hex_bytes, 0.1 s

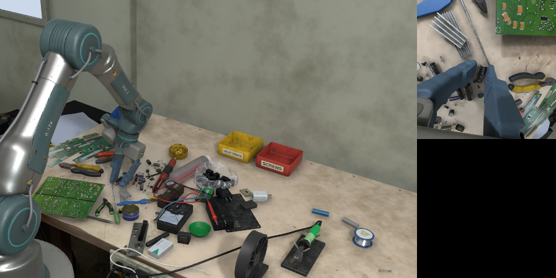R -242 836 1342, -25 97 -4, -87 -21 44, 21. Camera 1590, 3 45 89, 100 -6 0

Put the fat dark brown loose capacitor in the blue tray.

800800800800800800E6B
